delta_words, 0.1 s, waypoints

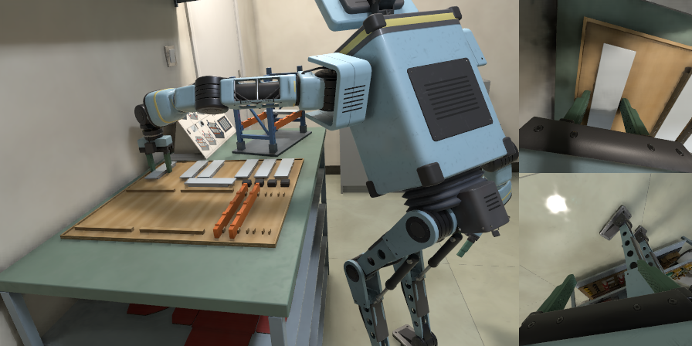R 720 883 1224, -55 83 -9, -18 -22 -96, 110. L -402 402 1185, 0 100 0, 97 0 -23, 54. Base. Camera 1271, -4 36 93, 99 10 0

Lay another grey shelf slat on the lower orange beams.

R near 1 tipnear 1 L right 0 ccw 1 close 47 B500500500
